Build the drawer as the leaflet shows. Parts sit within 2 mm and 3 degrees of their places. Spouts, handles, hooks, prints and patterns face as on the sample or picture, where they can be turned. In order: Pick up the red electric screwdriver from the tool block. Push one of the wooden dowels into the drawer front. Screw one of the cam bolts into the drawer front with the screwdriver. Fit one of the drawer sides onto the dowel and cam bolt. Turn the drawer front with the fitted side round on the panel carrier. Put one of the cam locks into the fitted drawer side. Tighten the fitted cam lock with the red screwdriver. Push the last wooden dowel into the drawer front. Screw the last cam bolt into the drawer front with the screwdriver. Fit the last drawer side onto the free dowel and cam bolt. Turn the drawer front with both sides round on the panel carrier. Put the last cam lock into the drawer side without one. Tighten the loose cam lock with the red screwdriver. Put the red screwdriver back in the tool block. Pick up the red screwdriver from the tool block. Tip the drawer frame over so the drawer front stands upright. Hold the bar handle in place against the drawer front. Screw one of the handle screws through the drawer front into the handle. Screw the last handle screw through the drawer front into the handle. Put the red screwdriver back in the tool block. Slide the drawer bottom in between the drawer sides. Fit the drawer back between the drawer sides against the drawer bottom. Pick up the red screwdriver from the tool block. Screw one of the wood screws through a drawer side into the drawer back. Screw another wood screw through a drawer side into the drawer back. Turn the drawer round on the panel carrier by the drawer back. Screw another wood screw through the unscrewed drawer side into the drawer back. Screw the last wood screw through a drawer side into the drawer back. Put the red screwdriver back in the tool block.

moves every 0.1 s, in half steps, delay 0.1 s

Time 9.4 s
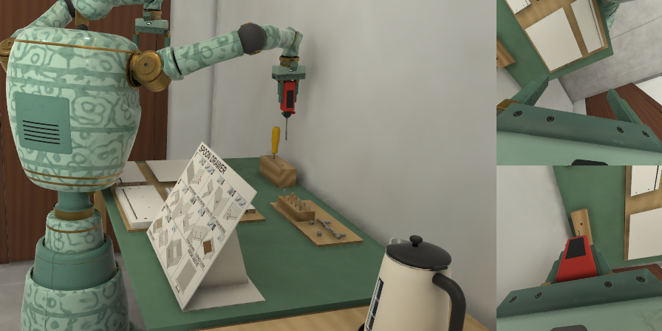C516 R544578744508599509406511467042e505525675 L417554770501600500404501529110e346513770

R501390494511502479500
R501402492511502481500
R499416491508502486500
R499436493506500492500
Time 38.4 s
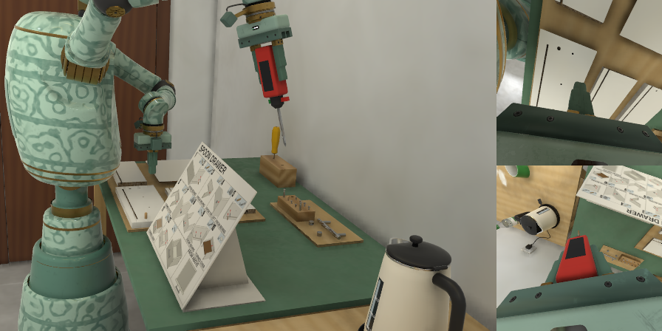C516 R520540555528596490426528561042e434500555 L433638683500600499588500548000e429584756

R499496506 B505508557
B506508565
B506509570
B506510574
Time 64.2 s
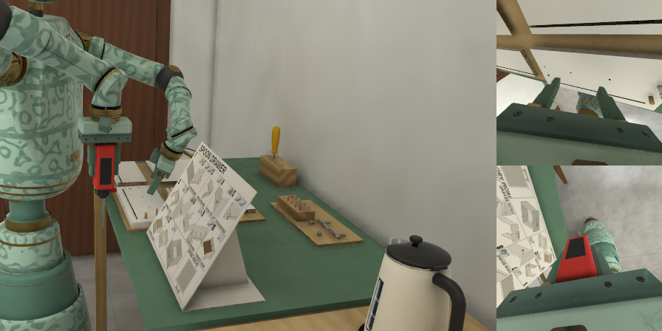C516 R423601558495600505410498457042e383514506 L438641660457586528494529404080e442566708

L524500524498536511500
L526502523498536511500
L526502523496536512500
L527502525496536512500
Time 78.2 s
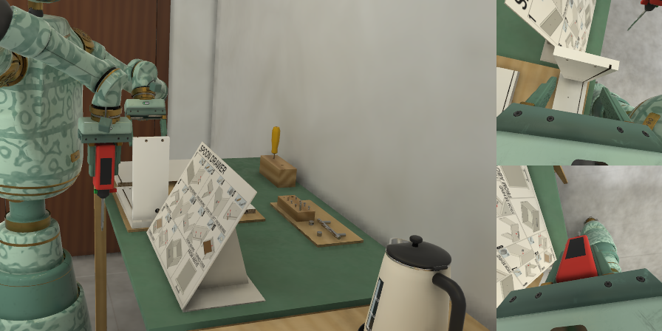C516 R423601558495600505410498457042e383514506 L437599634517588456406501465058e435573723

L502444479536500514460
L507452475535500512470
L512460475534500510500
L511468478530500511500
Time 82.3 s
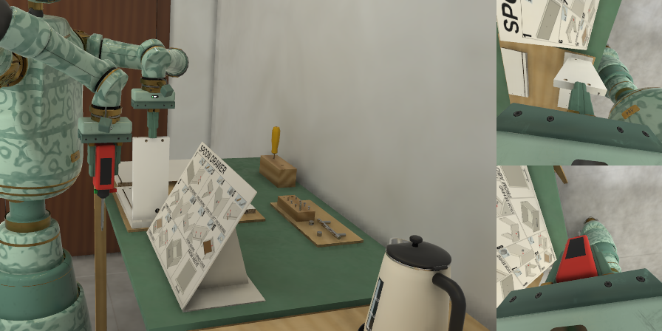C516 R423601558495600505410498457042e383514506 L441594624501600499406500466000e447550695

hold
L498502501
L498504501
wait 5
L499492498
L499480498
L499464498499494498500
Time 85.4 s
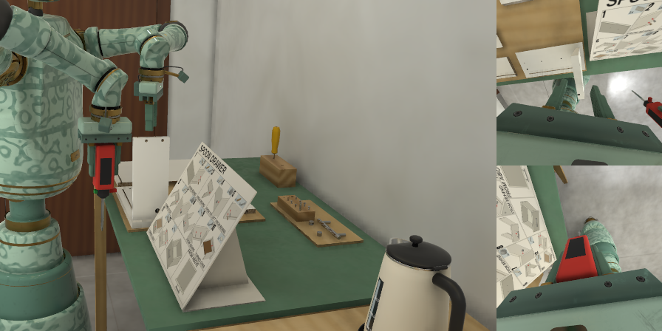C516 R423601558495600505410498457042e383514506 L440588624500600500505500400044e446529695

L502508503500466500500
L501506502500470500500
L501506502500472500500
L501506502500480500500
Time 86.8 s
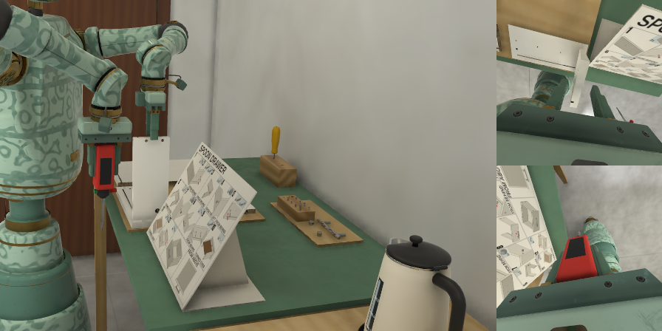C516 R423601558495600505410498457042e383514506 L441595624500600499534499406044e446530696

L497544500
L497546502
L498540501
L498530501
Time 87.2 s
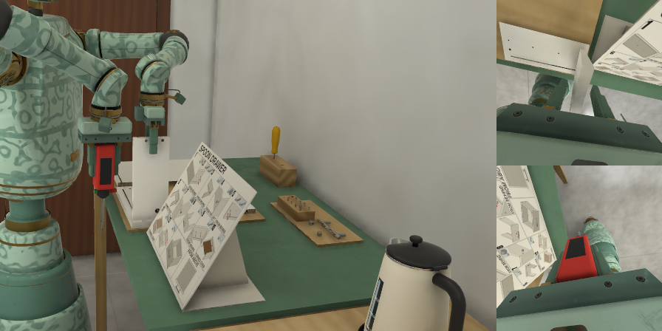C516 R423601558495600505410498457042e383514506 L441606624500600499534499406044e447538695

L497516500
hold
hold
L498498501500500500460
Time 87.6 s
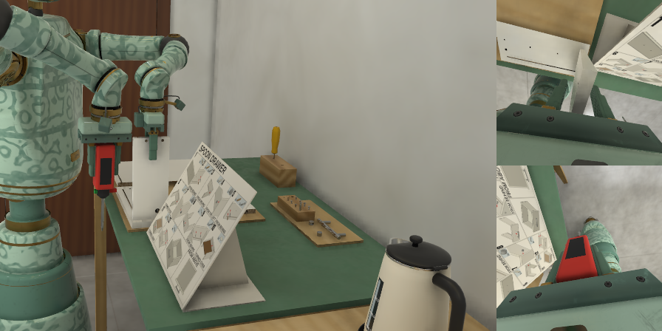C516 R423601558495600505410498457042e383514506 L440608624500600499534499406044e447540695

L498500501500500500460
L500500500500500500476
L500500500
hold
hold
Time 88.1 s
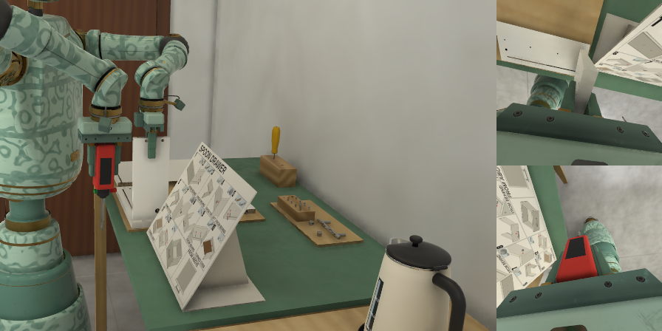C516 R423601558495600505410498457042e383514506 L440608624500600499534499406014e447540695

L518500512500492500500
L537500525500484500500
L558500540502476499500
L569500549502472499500
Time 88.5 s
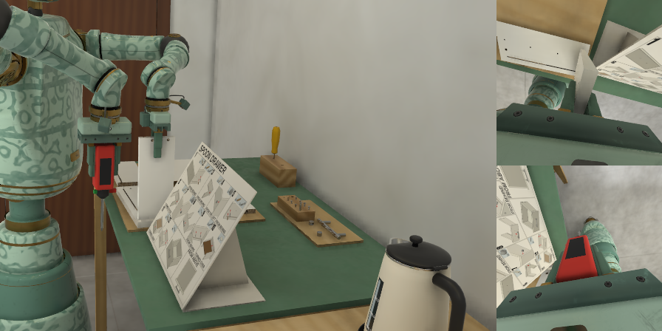C516 R423601557495600505410498457042e383514506 L447608628500600499543499410015e447540700

L576500556502470499500
L580500558502468499500
L576500556500470497500
L566502552500474497500
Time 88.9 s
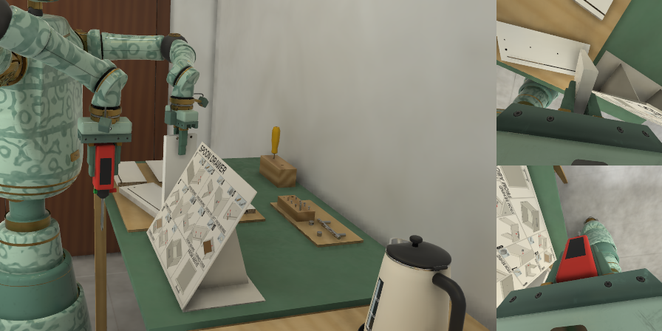C516 R423601558495600505410498457042e383514506 L463607639499600498563499422015e445540709

L552502542503482498500
L536502531503488498500
L521502519502494496500
hold
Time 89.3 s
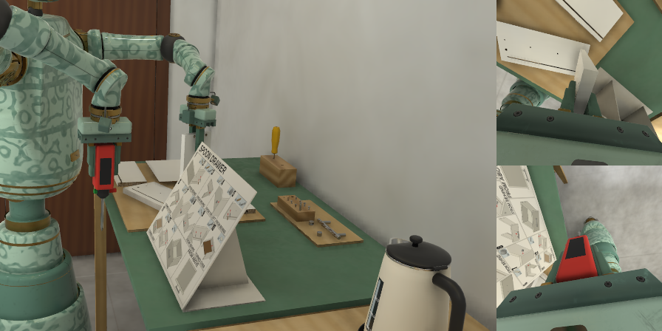C516 R423601558495600505410498457042e383514506 L471607645499600498571499429015e445540712

hold
hold
L502500503500500497526
L500500500499500498500
hold
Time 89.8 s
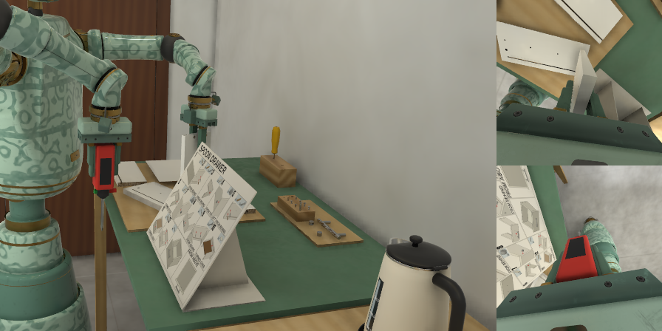C516 R423601558495600505410498457042e383514506 L471607645499600498571499430038e445540712

L499498498500500500500
hold
hold
hold
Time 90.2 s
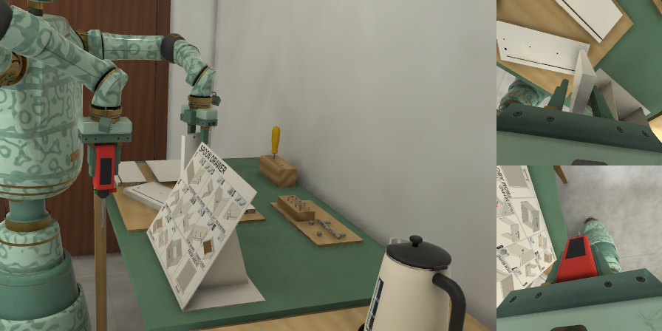C516 R423601558495600505410498457042e383514506 L471607645499600497571499430041e445540712

hold
L498482501
L498462501
L498442501
L501432504
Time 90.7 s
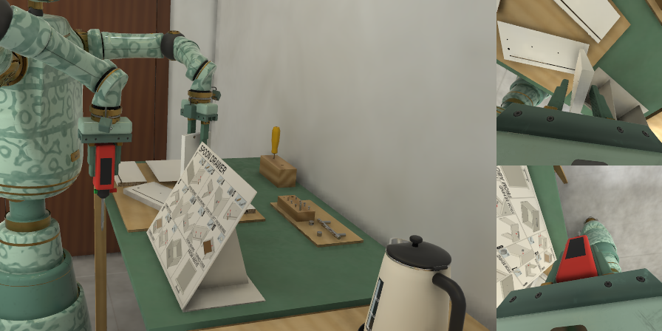C516 R423601558495600505410498457042e383514506 L471600645499600497571498430041e444536713

L515432518503500498500
L529438531505500497500
L538456540506500498500
L539474541506498498500
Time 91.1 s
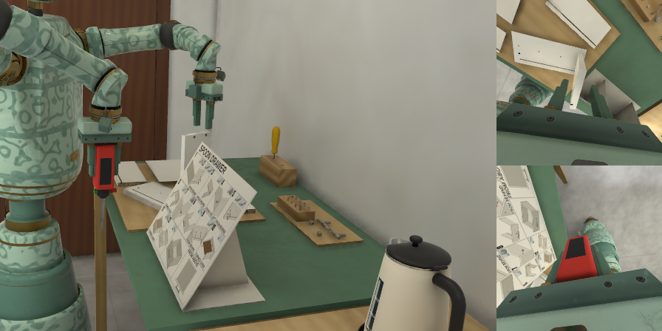C516 R423601558495600505410498457042e383514506 L475588649501600499571499430041e443530714

L533486536505498497500
L521490527
L510494515502500499500
hold
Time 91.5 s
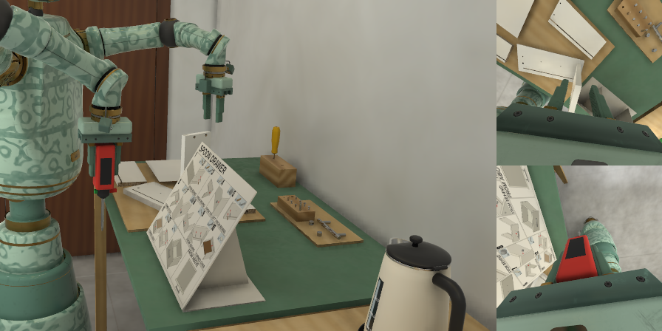C516 R423601558495600505410498457042e383514506 L481586656502600502572500430041e442529716

L500498500
hold
hold
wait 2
B503500498
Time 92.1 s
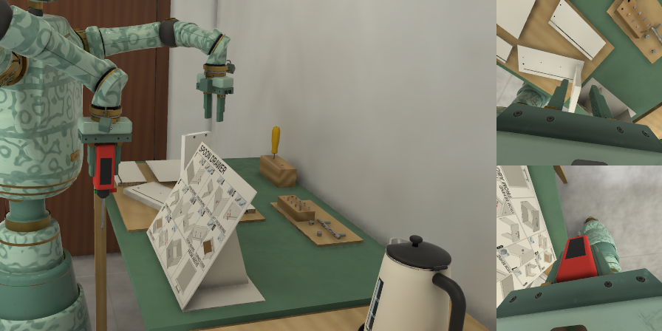C516 R423601558495600505410498457042e383514506 L482585656502600503572500430041e442528716

B507499496
B510498493
B513497491
B516497489
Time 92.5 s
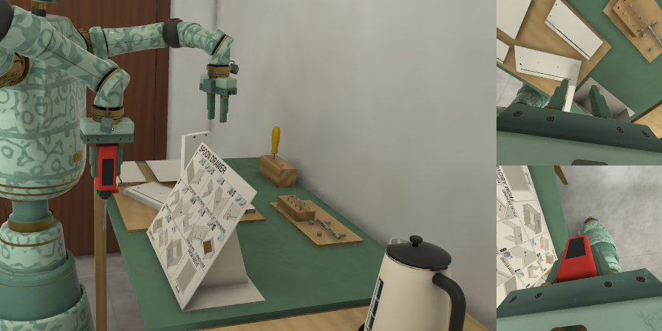C516 R425601556495600505409498458042e384514505 L485585654502600502571500429041e445528714

B518497488
B520496486
B523496485
B525495484
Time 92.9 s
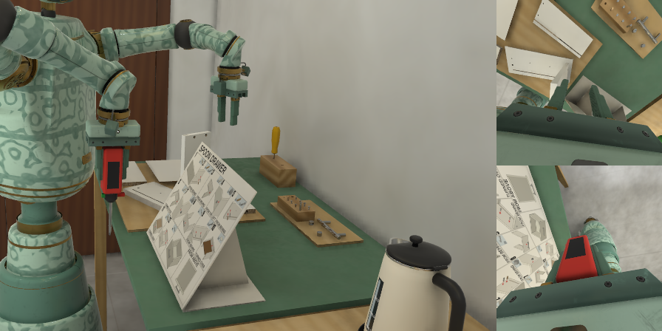C516 R431601550496600505408498462042e388514500 L495585645503600502568500426041e459528706

B526495483
B527495482
B527495481
B527495481
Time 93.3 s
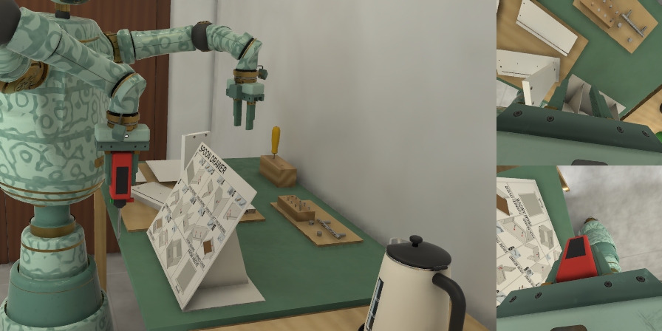C516 R436601543496600506406498466042e391514496 L505585635503600502564500423041e470528699

B527495482
B527495482
B526495483
B524495484
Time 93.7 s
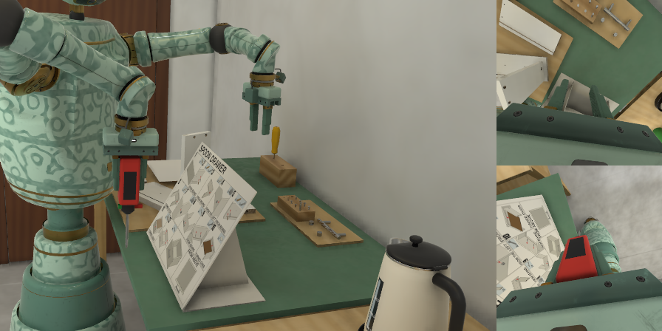C516 R443601535496600506404498472042e395514491 L516585622503600502560500420041e485528689

B522496485
B520496487
B517497488
B514497490
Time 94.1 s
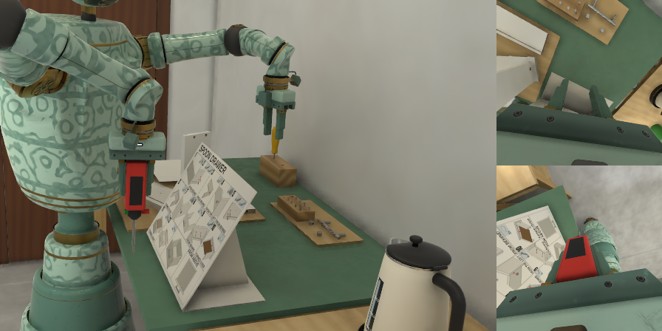C516 R448601527496600506403498476042e398514485 L525585611503600502556500417041e499528678

B512498492
B509499495
B505499497
hold
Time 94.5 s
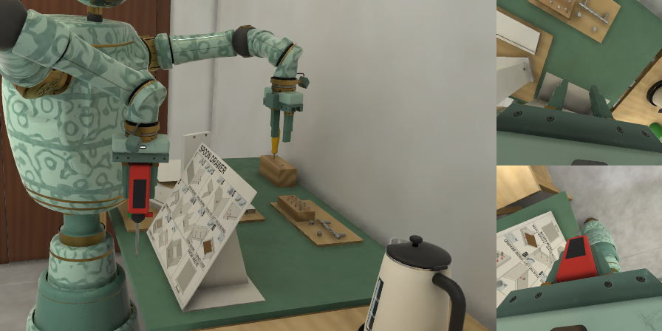C516 R449601524496600506403498478042e399514483 L528586607503600502554500416041e503528675

hold
hold
hold
hold
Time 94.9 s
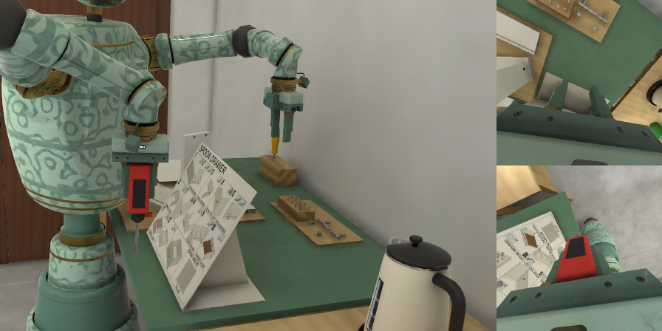C516 R449601524497600506403498478042e399514483 L528585607503600502554500416041e503528674

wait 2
E504500
E520499
E548497
E582495
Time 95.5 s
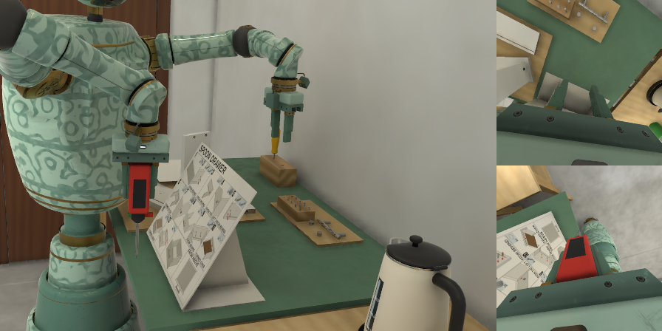C516 R449601524497600506403498478042e399514483 L528585607503600502554500416041e503528674

E613493
E636492
E648491
E648491
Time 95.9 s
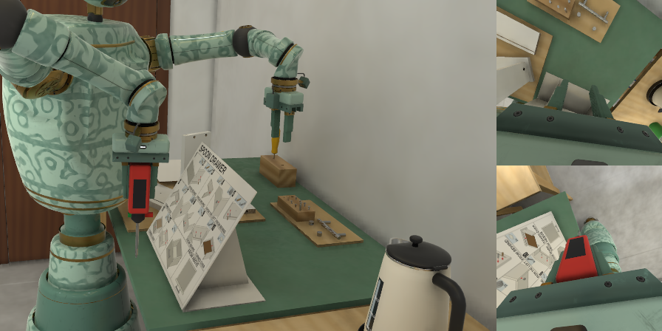C516 R449601524497600506403498478042e399514483 L528585607503600502554500416041e503528674

E636492
E614493
E582495
E548497
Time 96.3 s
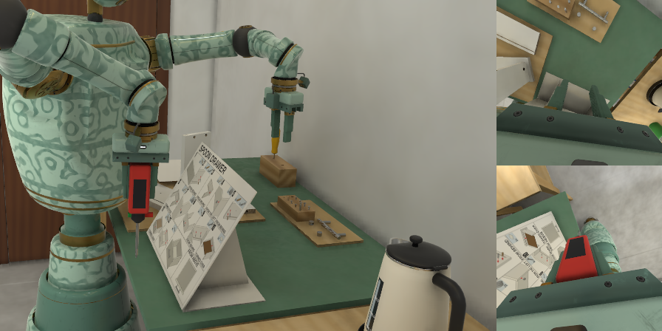C516 R449601524497600506403498478042e399514483 L528585607503600502554500416041e503528674

hold
hold
hold
hold
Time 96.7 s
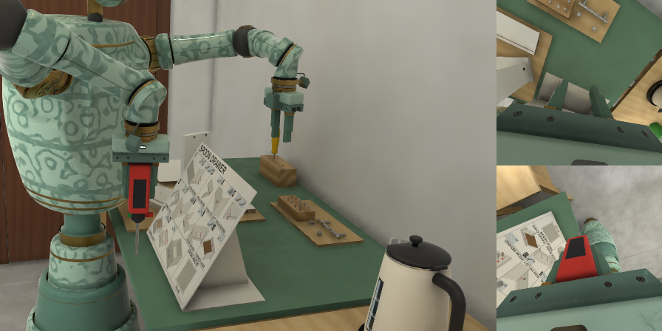C516 R449601524497600506403498478042e399514483 L528585607503600502554500416041e503528674

hold
hold
L509516505502502494500
L518536509507504488500
L530556512509506482500
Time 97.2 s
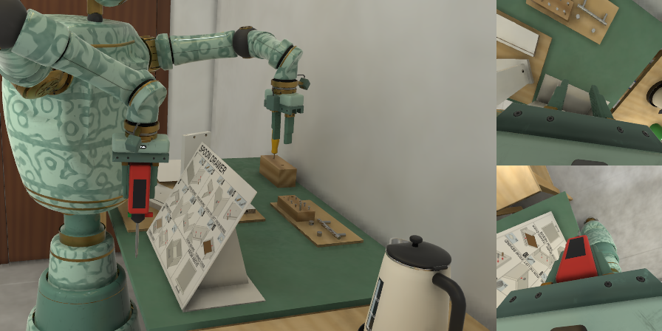C516 R449601524497600506403498478042e399514483 L530588608506600503554500416041e503529674

L537568514511508478500
L545580517512508475500
L549588519513508471485
L550590519514510469500
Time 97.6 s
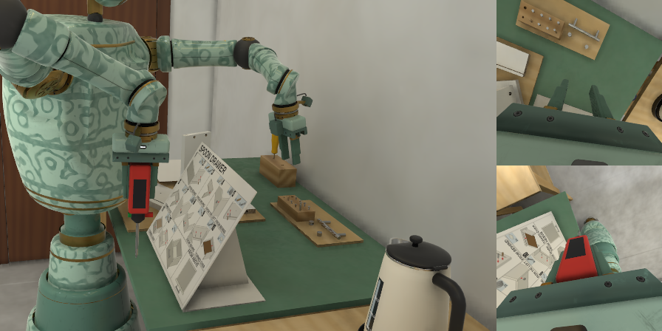C516 R449601524497600506403498478042e399514483 L538603611522597511549499413041e504537673

L550588519514510469500
L550590519514510469500
L552590520514510469500
L550588519513510471500
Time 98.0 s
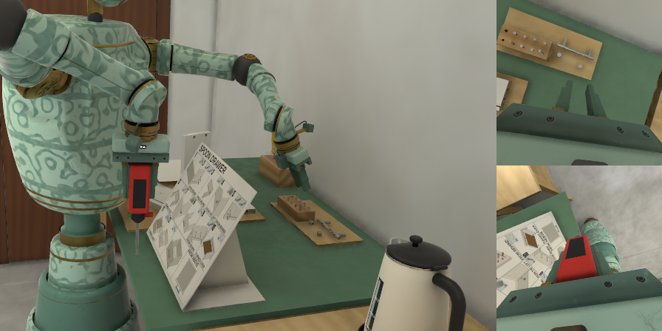C516 R449601524497600506403498478042e399514483 L549623615543588519543498410026e504549669

L547582518513510471500
L541572516511510472500
L534560513509508478500e489540474
L526546510506506483500
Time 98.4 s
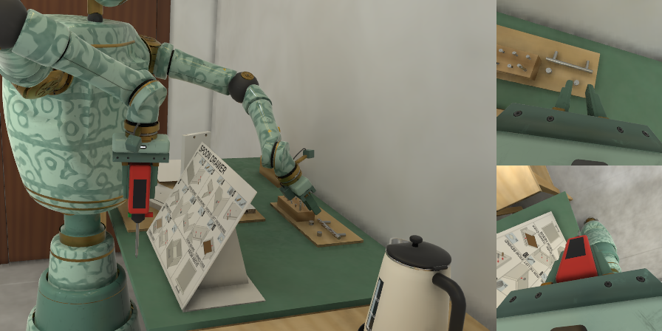C516 R449601524497600506403498478042e399514483 L560641618562575523536499407026e502563663

L519532507505504487500
L509516504
hold
hold
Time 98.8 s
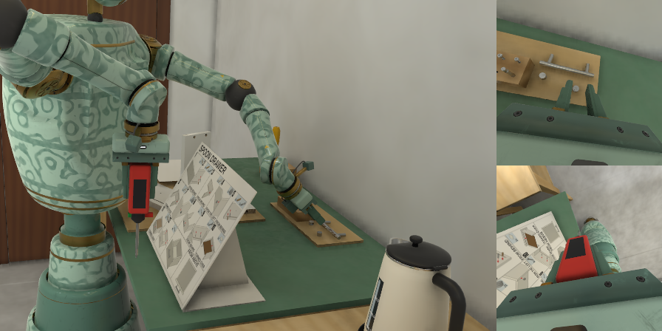C516 R449601524497600506403498478042e399514483 L562646619566571524534500406026e500567660

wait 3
L503512503
L507526505
L509532505501500498500
L508532507
